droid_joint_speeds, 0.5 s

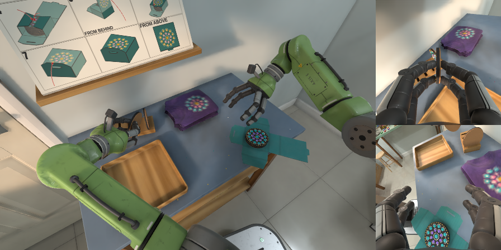R joints 1 15 17 72 106 -140 76, 511 -21 955, -15 75 -65, 97 -3 -26, 108, tips 18 -62 146, 18 62 147, -18 62 147, -18 -62 147. L joints 41 -7 34 77 84 -99 38, 558 348 958, 71 -43 -55, -61 -76 -20, 4, tips 18 9 146, 18 -11 146, -18 -11 146, -18 9 145. Torso joints 779. Base. Camera 159 273 1399, 60 -19 -77, -32 -95 -2

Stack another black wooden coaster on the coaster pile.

[-0.24, 0.49, -0.02, -0.47, 0.13, -0.08, 0.46, 0.14, 0.000, 0.000, 0.000, 0.000, 0.000, 0.000, 0.000, 0.000, 0.000, 0.000, 0.000, 0.000, -0.07, 0.05, -0.12, -0.11, 0.75, -0.58, -0.81, 1.00, 0.000, 0.000, 0.000, 0.000, 0.000, 0.000, 0.000, 0.000, 0.000, 0.000, 0.000, 0.000, 0.003, 0.000, 0.000, 0.000]
